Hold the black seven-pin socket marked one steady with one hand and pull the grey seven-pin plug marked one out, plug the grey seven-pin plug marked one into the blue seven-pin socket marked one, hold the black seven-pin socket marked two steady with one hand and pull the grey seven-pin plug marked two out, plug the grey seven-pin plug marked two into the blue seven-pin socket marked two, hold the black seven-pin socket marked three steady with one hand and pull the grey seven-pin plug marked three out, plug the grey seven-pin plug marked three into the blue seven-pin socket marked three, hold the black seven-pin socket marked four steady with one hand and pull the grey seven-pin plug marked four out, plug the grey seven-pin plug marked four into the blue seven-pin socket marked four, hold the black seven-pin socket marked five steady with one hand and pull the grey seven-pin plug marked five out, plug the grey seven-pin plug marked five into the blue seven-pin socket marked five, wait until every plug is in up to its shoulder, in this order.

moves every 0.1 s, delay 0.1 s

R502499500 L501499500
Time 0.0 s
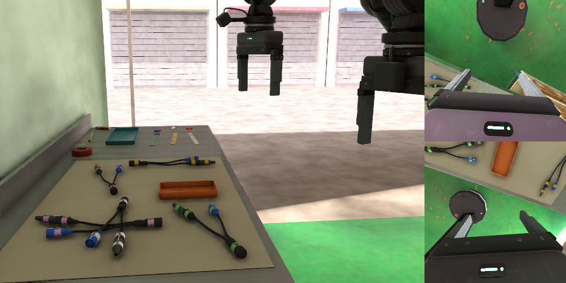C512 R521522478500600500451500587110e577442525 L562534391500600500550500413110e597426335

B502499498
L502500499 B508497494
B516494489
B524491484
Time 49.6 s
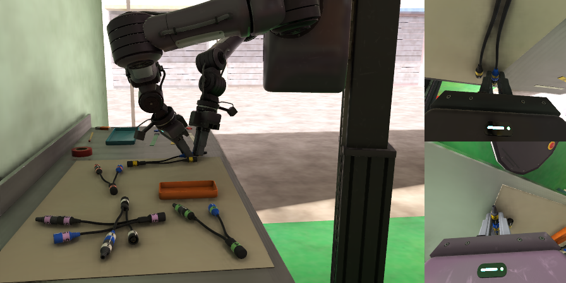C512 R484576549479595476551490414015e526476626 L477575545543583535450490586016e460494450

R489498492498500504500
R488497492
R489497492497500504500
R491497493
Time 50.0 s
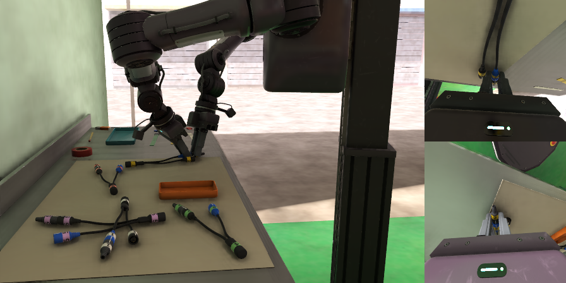C512 R482576548477594476551490415015e525477626 L476575544542584535450490586016e459493450

hold
R496497496499501501500
R500497499500501499500
R504497501501500498500
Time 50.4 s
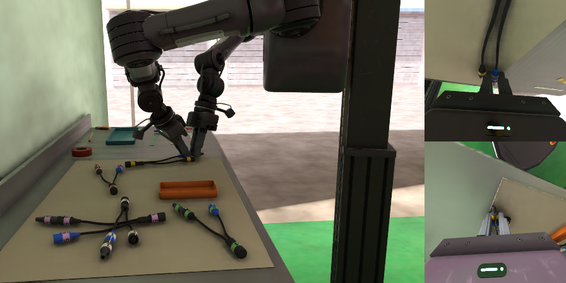C512 R481576547477594475551490415015e525477626 L476575544542584534450490586016e459493450

R507498503502500498500
R507499502501500498500
R505499501501500498500
R503499501
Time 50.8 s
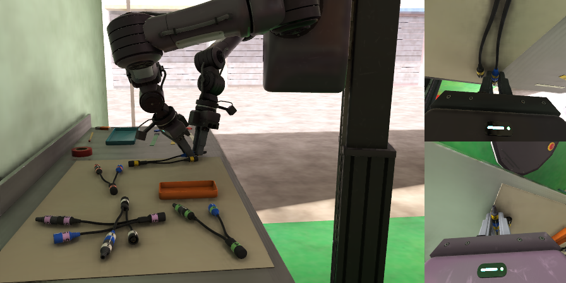C512 R484575549481595477551490414015e525476626 L479575546544582536450490586016e460494450

R502500500
hold
hold
hold
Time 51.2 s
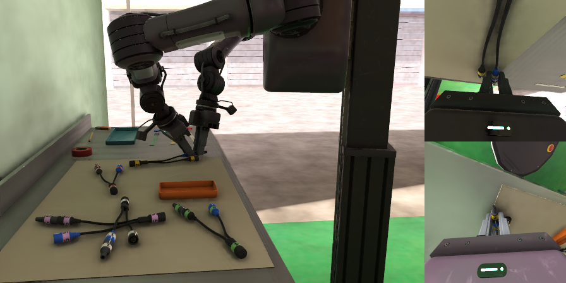C512 R484575549481596478551490414015e524476626 L479575546545582536450489586016e460494450

hold
hold
hold
R501501499500500500500 L499501498
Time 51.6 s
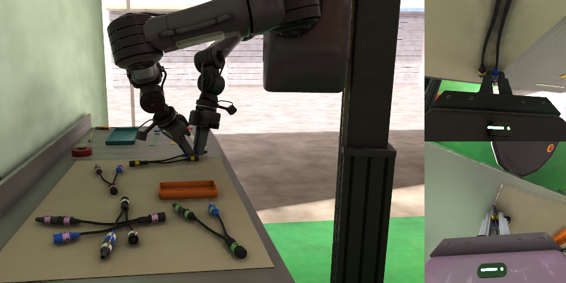C512 R484575549481596478551490414015e524476626 L479575546545582536450489586016e460494450

R500502498500500501515 L499502498500500501514
R500501498500500501508 L499501498500500501506
hold
hold
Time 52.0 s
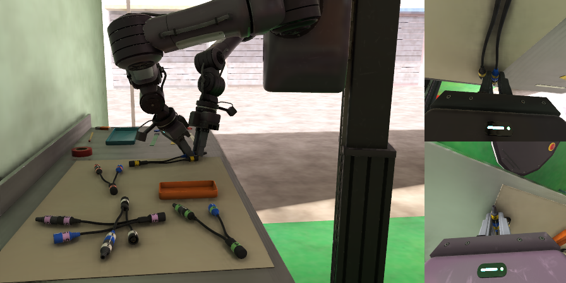C512 R484576549480596478551491414015e524476626 L479576546544582536450489586018e460495450

hold
hold
R500499499
R501495499501500501500 L501495499499500499500
R501491498502500502500e496493498 L501490499498500499500
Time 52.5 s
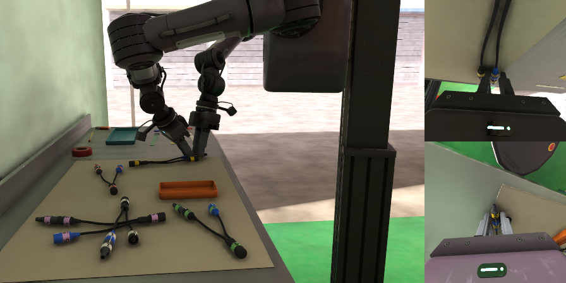C512 R484576549480596478551491414023e524476626 L479576546544582535450490586022e460495450

R501487498504501503500 L501486499495500497500
R501484498506501504506 L501484498492500496507
R501481499505500503500 L501481499494499497500
R501477499 L501477499
